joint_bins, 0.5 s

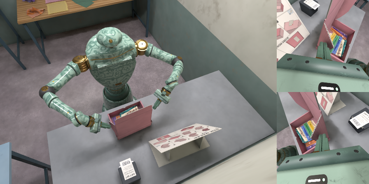R joints 109 56 -99 93 -69 60 -62, 581 -192 1021, 24 70 -67, 94 -33 0, 0. L joints 80 52 -60 103 117 -72 -2, 565 149 1021, 30 -68 -67, -92 -40 0, 0. Torso joints 265. Base. Camera 1017 -169 2039, -51 21 -84, 38 93 1

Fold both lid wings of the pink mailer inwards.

130 131 124 155 117 109 159 12 127 126 122 151 107 138 152 12 128 128 128 128
